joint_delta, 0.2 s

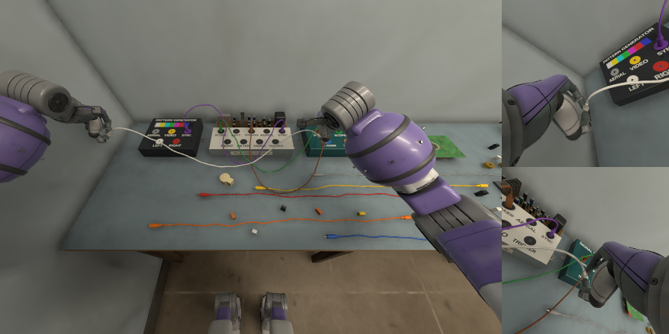R joints 60 37 -36 113 16 -99 42, 530 -226 938, -1 -21 -98, 99 -17 2, 1, tips 17 34 106, 19 57 108, 6 45 63, -11 43 56. L joints 56 60 -24 93 41 -77 25, 533 460 939, -11 17 -98, -96 -25 7, 1, tips 17 -35 106, 19 -57 108, 6 -45 63, -10 -43 56. Torso joints 451. Base. Head 0 55. Camera 150 0 1325, 57 0 -82, 0 -100 0

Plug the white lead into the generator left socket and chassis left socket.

R480460533416530609514499t501509495i501492495m500500500r500500500 L479467531407561623446499t501491496i502509494m500500500r500501500
